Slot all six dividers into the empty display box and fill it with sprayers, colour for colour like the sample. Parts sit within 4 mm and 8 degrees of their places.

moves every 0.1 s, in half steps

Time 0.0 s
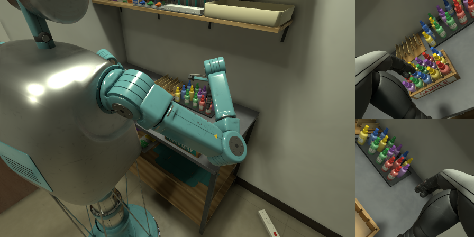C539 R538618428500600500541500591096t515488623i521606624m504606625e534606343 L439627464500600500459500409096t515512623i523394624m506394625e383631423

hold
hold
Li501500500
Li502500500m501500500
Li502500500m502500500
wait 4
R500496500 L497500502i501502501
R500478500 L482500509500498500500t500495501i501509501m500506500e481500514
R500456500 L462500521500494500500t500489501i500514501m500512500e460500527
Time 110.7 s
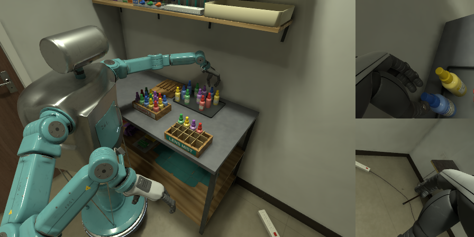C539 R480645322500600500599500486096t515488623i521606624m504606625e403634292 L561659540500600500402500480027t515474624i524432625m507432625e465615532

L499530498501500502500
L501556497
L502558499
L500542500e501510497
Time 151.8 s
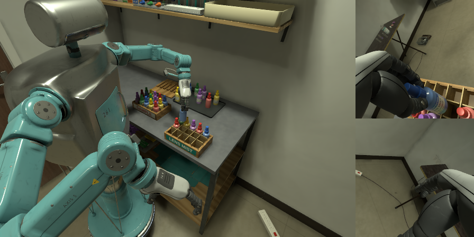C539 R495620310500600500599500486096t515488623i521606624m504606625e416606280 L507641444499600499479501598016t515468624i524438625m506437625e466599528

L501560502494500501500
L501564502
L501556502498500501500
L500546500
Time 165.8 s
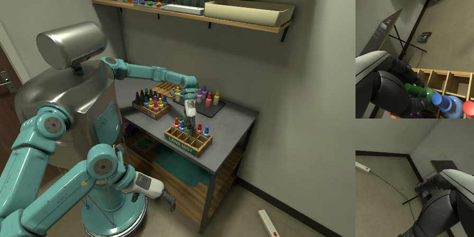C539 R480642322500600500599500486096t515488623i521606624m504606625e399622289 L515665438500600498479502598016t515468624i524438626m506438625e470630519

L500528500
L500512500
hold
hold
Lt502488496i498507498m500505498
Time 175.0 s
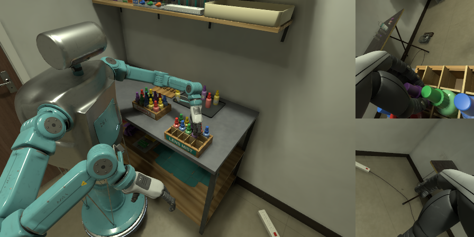C539 R480642322500600500599500486096t515488623i521606624m504606625e399622289 L523669431504600496481504598015t515468624i524438625m507438625e473633510

L500500500t499500500i500501500m500501500
L500498500t500501500i500499500m500499500
L500494500t500501500i500498500m500498500
L500474500t500501500i500498500m500498500
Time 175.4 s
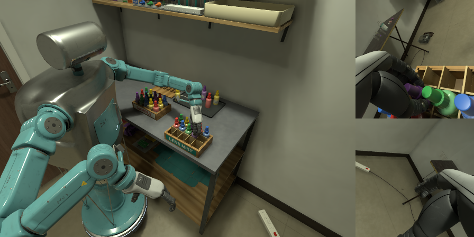C539 R480642322500600500599500486096t515488623i521606624m504606625e399623289 L523668431503600497481504598020t515471624i525436625m507436625e473633510

L500450500t500502500i500497500m500497500e508472505
L498434508500498500500t500503500i500497500m500497500
L494432525500492500500
L488446564500474500500i499499500
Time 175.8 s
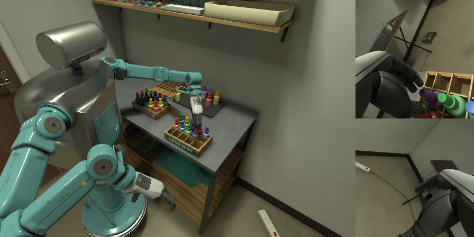C539 R480642322500600500599500486096t515488623i521606624m504606625e399622289 L522655435504600497476504597026t514473624i525433625m507433625e474627513

L481464599501458502500
L478482620501442502500
L475492624501434502500
L476498616499430503500t501501500
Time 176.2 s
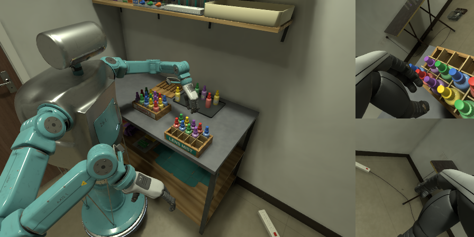C539 R480642323500600500599500486096t515488623i521606624m504606625e399622289 L517651460504600499438503578026t515473624i524433625m507433625e462624533

L478500608499428503500
L480500604499428503500
L481500601501428502500
L481500599499428503500
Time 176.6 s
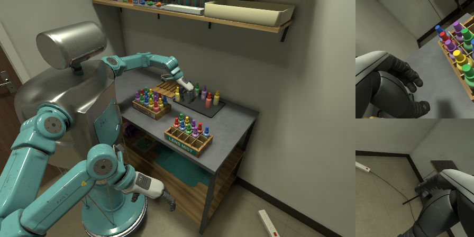C539 R480642322500600500599500486096t515488623i521606624m504606625e399622289 L513652482503600501407503537027t515474624i524433625m507433625e446618546

L481500599499428503500
L481500599499428503500
L481500601499428503500
L480500604499428503500
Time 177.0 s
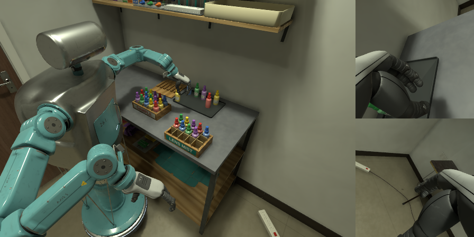C539 R480642322500600500599500486096t515488623i521606624m504606625e399622289 L508651503501600501401501485027t515474624i524433625m507433625e435610553

L479500610499428503500
L477504618498428501500
L475508624500432500500
L479518614500446500500
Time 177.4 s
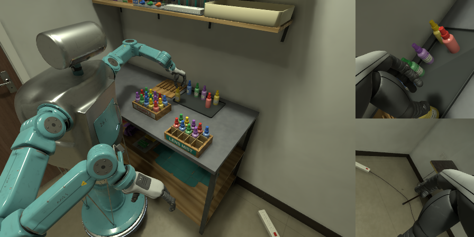C539 R480642322500600500599500486096t515488623i521606624m504606625e399622289 L503653528501600500421500439027t515474624i524433625m507433625e424602556

L484530595500460500500e466482507
L487534560501476502500e480492503
L494528525e494498501
L497518507
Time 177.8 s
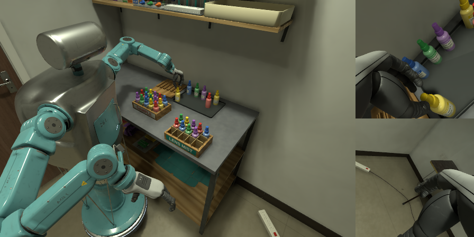C539 R480642322500600500599500486096t515488623i521606624m504606625e399623289 L501659539500600500430500428027t515474624i524433625m507433625e420599556

L500504500500500500500
hold
hold
hold
L500528500
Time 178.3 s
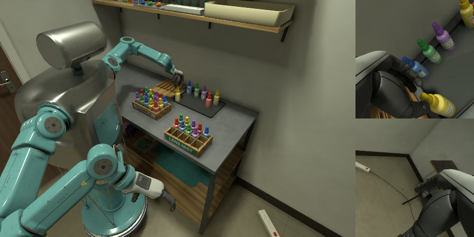C539 R480642322500600500599500486096t515488623i521606624m504606625e399622289 L501659539500600500430500428027t515474624i524433625m507433625e420599556

L501556502
L501558502
L500542500
L500522500
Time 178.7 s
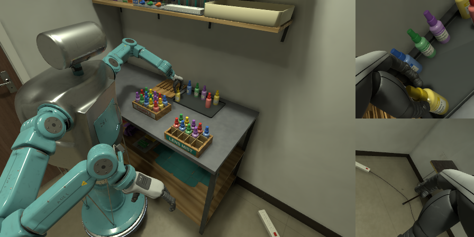C539 R480642322500600500599500486096t515488623i521606624m504606625e399622289 L501670539500600500430500428027t515474624i524433625m507433625e422601556

hold
L500500500
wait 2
L500500500t500496500i500505500m499505500
L500502500
Lt500496500i500506500m500505500
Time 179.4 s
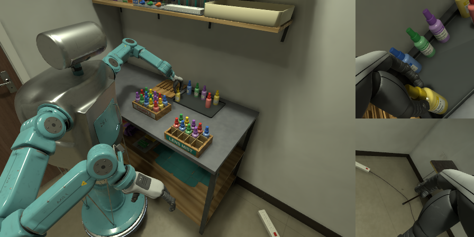C539 R480642322500600500599500486096t515488623i521606624m504606625e399622289 L501670539500600500430500428021t515472624i524436626m506436626e422602556

Lt500496500i500505500m500505500
Lt500496499i500502499m500502499
Lt501488496i499505498m500505497
Lt502480493i498508496m499509495
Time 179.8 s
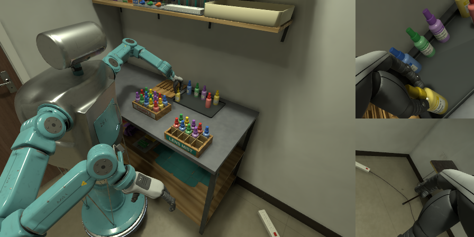C539 R480642322500600500599500486096t515488623i521606624m504606625e399622289 L501671539500600500430500428017t516470624i524438625m506438625e422602556

L500496500t502480493i498509497
L500478500t501480494i498510497m499511496
L500452500
L503422493500502500500
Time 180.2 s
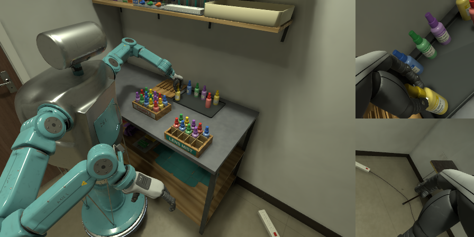C539 R480642323500600500599500486096t515488623i521606624m504606625e399622289 L501666539500600500430500428015t516469624i524439625m505438625e421600556

L506402482500506500500t501481493
L510400459500514500500
L517410436500524500500
L522428411500536500500
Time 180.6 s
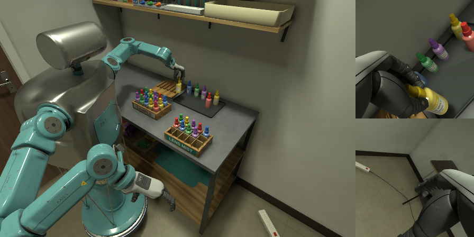C539 R480642322500600500599500486096t515488623i521606624m504606625e399622289 L503646531500600500424500435015t516468624i523439625m505438625e423601556

L528446393500548500500
L530464385500558500500
L532478384500566500500
L529488388502568499500
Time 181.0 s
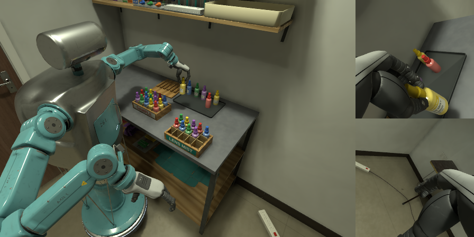C539 R480642322500600500599500486096t515488623i521606624m504606625e399622289 L509637507500600500404500471015t516468624i523439625m505438625e437609552

L528494393499568498500e556524472
L527498396499568498500
L527500399499568498500
L528500400499568498500
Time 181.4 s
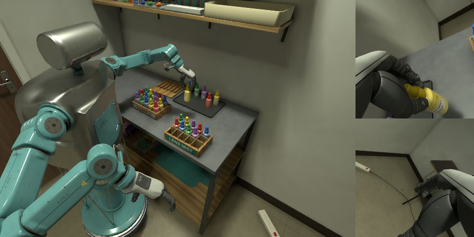C539 R480642323500600500599500486096t515488623i521606624m504606625e399623289 L515637485501600500402501520015t516468624i523439625m505438625e450615545

L526500402500570500500
L525500400500570500500
L527500396499568498500
L528500393499568498500
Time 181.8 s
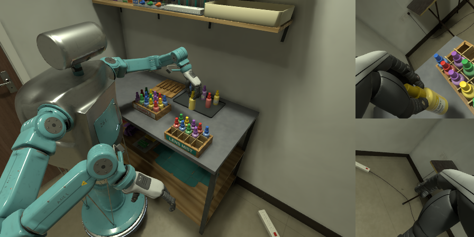C539 R480642322500600500599500486096t515488623i521606624m504606625e399623289 L521637464501600500424501565015t516468624i523439625m505438625e463620532

L529500388499568498500t500481493
L531502382499566498500
L531502382499562498500
L529502391499552498500
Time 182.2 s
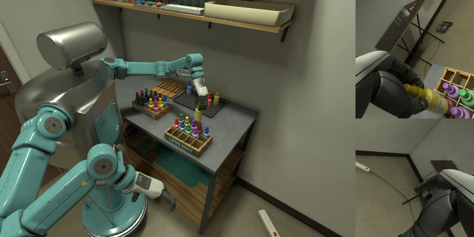C539 R480642322500600500599500486096t515488623i521606624m504606625e399623289 L528637440501600498463502593015t515468624i523439625m505438625e477620511

L525502407499538498500
L517504436501524497500
L508504464501512497500
L503502486499504498500
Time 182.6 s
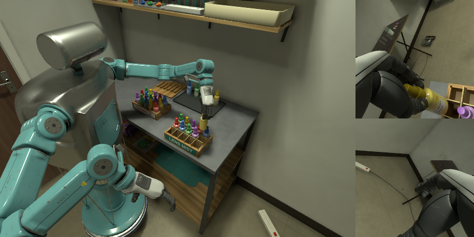C539 R480642322500600500599500486096t515488623i521606624m504606625e399623289 L531638425501600499483502598015t515468624i523439625m505438625e483618495

hold
hold
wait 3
L501500502
hold
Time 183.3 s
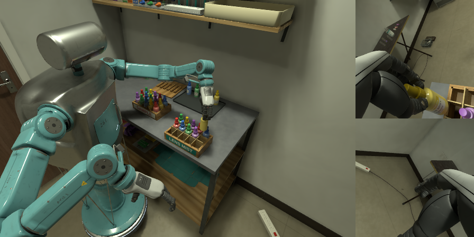C539 R480642322500600500599500486096t515488623i521606624m504606625e399623289 L532638424502600498483502598015t515468624i523439625m505438625e483618495

hold
hold
L498520501497500499500
L496544500496500498500e489526521
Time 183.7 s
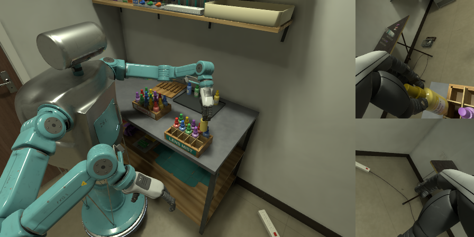C539 R480642322500600500599500486096t515488623i521606624m504606625e399623289 L531641425502600497483503598015t515468624i523439625m505438625e482619496

L496560500496500498500
L496562500496500498500
L497556499
L500546500
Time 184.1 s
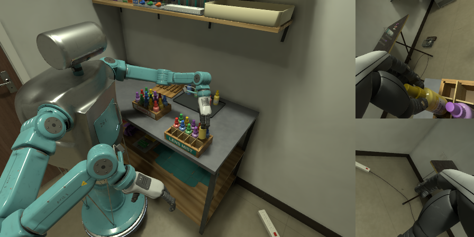C539 R480642322500600500599500486096t515488623i521606624m504606625e399622289 L531653424503600495483506598015t515468624i523439625m505438625e480626499

L500544500
L500548500
L500554500
L500556500t500481494i499511496m500511495
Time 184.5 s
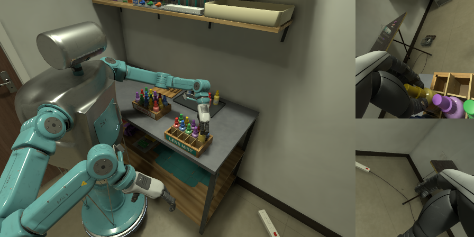C539 R480642322500600500599500486096t515488623i521606624m504606625e399622289 L531663425503600495483506598015t515468624i524439625m505438625e478631499

L500546500
L500530500
L498516501i498509497
hold
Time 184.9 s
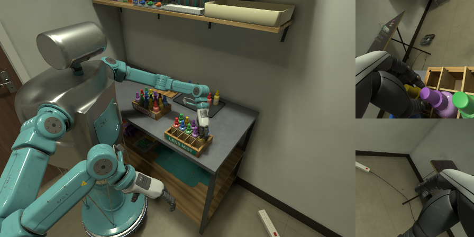C539 R480642322500600500599500486096t515488623i521606624m504606625e399622289 L531669425503600495483506598015t514469624i524440625m505438625e477634499

hold
L500502500
Lt502482494i498508497
Lt501491498i499504499m500505498
L500500500t499500500i501500500m500501500
L500498500t500501500i500499500m500499500
Lt500501500i500498500m500498500
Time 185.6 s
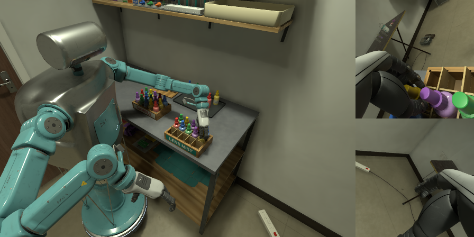C539 R480642322500600500599500486096t515488623i521606624m504606625e399623289 L531669425503600495483506598018t514471624i525439625m505437626e477634499

L500486500t500501500i500498500m500498500
L500462500t500502500i500497500m500498500
L502442503t500503500i500497500m500497500
L503432512500498500500i500497500
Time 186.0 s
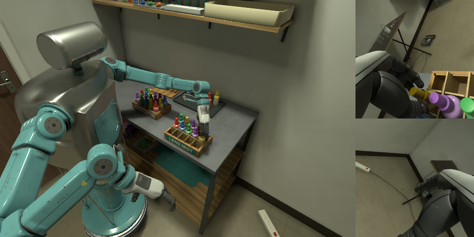C539 R480642322500600500599500486096t515488623i521606624m504606625e399622289 L531662425504600495483506598023t513473624i524436625m505434626e478632499

L506438541500490500500t501501500i500497500
L512454580501478502500e489476561
L518474609501468502500i499498500m501500499e475484581
L520488624501458502500
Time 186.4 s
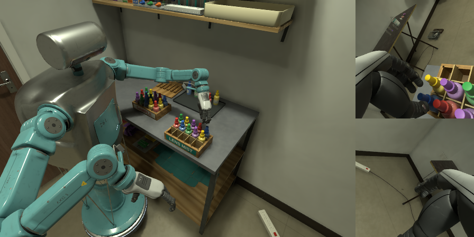C539 R480642322500600500599500486096t515488623i521606624m504606625e399622289 L533652439504600496469505595026t514474624i524433625m506433626e476627510

L521496628501452502500
L521498628501446502500t501500500
L521500628501442502500
L521502628501440502500
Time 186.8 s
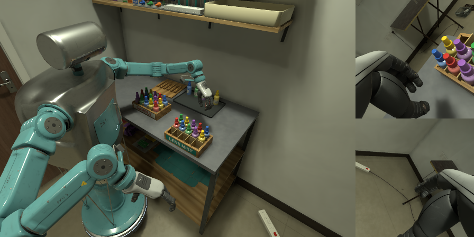C539 R480642322500600500599500486096t515488623i521606624m504606625e399622289 L537651467504600498435504576026t515474624i524432625m506433625e466626527

L522502630502438503500
L521500628502436503500
L521498628501436502500e463478542
L521500628501438502500
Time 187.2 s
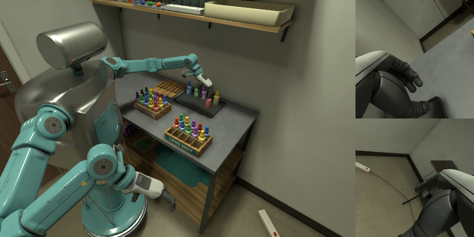C539 R480642322500600500599500486096t515488623i521606624m504606625e399622289 L541652494502600500408502539026t515474624i524432625m506433625e457622537

L522500630499440503500
L521502628499442503500
L521502628501446502500
L521504628501452502500
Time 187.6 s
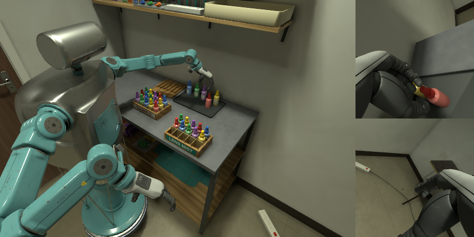C539 R480642322500600500599500486096t515488623i521606624m504606625e399622289 L545652521500600500400500498026t515474624i524432625m506433625e453620541

L521512621500460500500
L518526604500470500500
L512534573503480501500
L507532538
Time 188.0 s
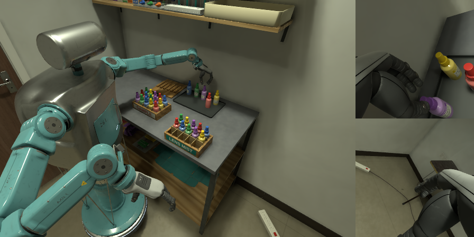C539 R480642323500600500599500486096t515488623i521606624m504606625e399622289 L549656543500600499403500475026t515474624i524432625m506433625e454620541

L503522512502498499500
L501510502
hold
L499500498500500500500
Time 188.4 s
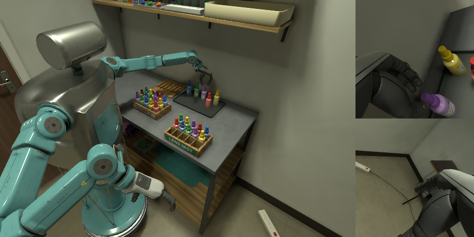C539 R480642322500600500599500486096t515488623i521606624m504606625e399622289 L549659545500600500403500474026t515474624i524432625m506433625e454621541

hold
L500506500
L500528500
L499552498
L499554498e497512499
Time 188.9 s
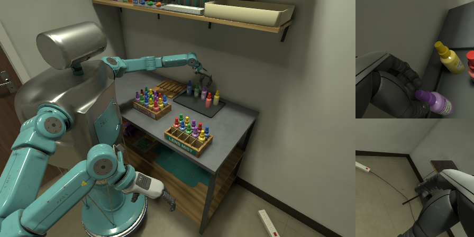C539 R480642322500600500599500486096t515488623i521606624m504606625e399622289 L549665545500600500404500474026t515474624i524432625m506433625e453623541

L500542500e500506500
L500522500
hold
hold
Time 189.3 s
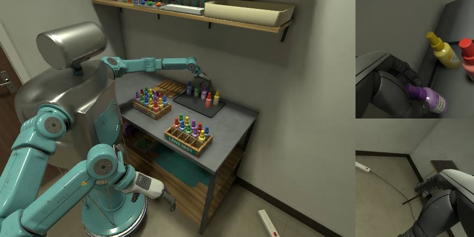C539 R480642322500600500599500486096t515488623i521606624m504606625e399622289 L549670545500600500403500474026t515474624i524432625m506433625e453624541

hold
L500502500t500496500i500504500m500504500
Li500509500
Lt500496500i500504500m500504500
Lt500496500i500505500m500504500
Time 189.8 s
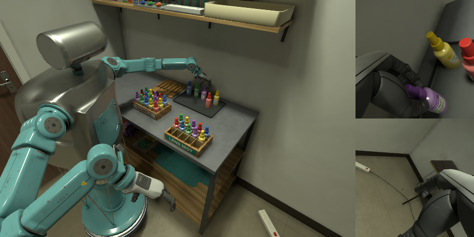C539 R480642322500600500599500486096t515488623i521606624m504606625e399622289 L549670545500600500403500474019t515471624i524437626m506437625e453624541

Lt500501500i500499500m500504500
Lt500497499i500502499m500501499
Lt501488496i499506498m500504498
L500498500t502483495i499508498m500505498
L500478500
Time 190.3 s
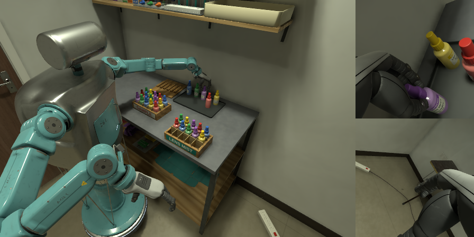C539 R480642322500600500599500486096t515488623i521606624m504606625e399622289 L549670545500600500403500474017t515469624i524438625m507438625e453624541

L500452500m499506498
L496420493500502500500t501486496i498508497m499507497
L491398482500504500500t501485496i498509497m499508497
L480396463500510500500t502482494i498510496m500509496
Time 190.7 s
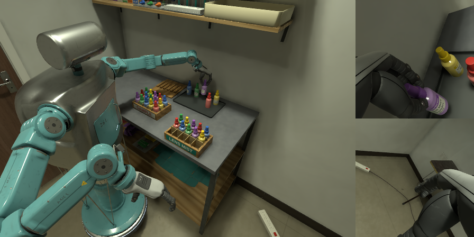C539 R480642323500600500599500486096t515488623i521606624m504606625e399622289 L548656543500600500403500475016t515469624i524438625m506438625e453619542

L466410441500516500500t502480493i498511496m500509496
L455428420500524500500
L445446404500534500500
L439464394500542500500
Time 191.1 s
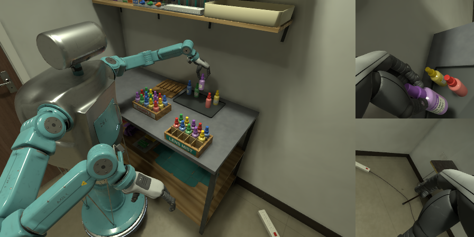C539 R480642322500600500599500486096t515488623i521606624m504606625e399622289 L539640527501600501400501492015t515469624i524439625m506438625e449615545

L436480389500548500500
L437490386498552501500e483494511
L436496385498556501500e492494505
L436500385500558500500
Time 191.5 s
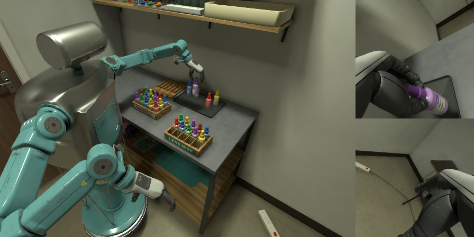C539 R480642322500600500599500486096t515488623i521606624m504606625e399622289 L526637504502600501404501528015t515469624i524439625m506438625e445614547

L436502385500558500500
L436502385498558501500
L436502385497558499500
L437502386497556499500
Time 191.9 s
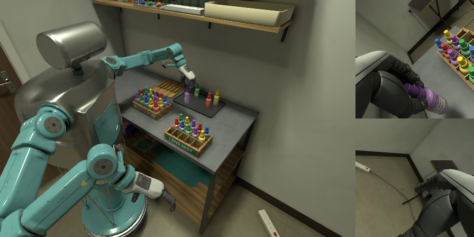C539 R480642322500600500599500486096t515488623i521606624m504606625e399622289 L513637480503600500424502564015t515469624i524439625m506438625e449616545

L437502386498554501500
L437500386498548501500
L438500388497544499500e552516451
L442502399497536499500
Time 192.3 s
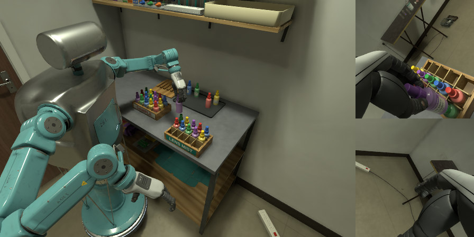C539 R480642322500600500599500486096t515488623i521606624m504606625e399622289 L500637456503600499451502587015t515469624i524439625m506438625e459620536

L452502415498526501500
L468504440498516501500
L481504465500508500500
L492502486500504500500
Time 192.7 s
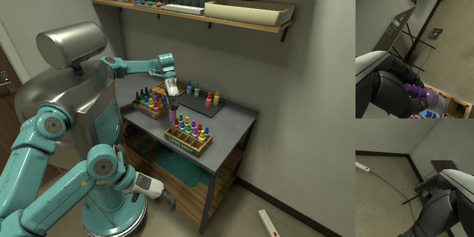C539 R480642322500600500599500486096t515488623i521606624m504606625e399622289 L492638443503600498463503593015t515469624i524439625m506438625e466622528

hold
hold
L500520500498500501500
L500542500497500502500
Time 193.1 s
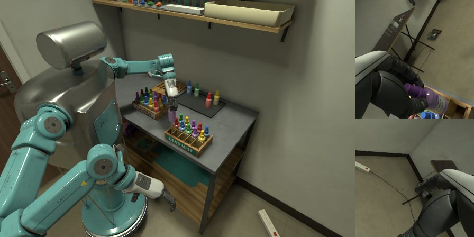C539 R480642322500600500599500486096t515488623i521606624m504606625e399622289 L492639442502600498464503593015t515469624i524439625m506438625e466623528

L498560501498500504500
L500566500
L500560500
L500550500
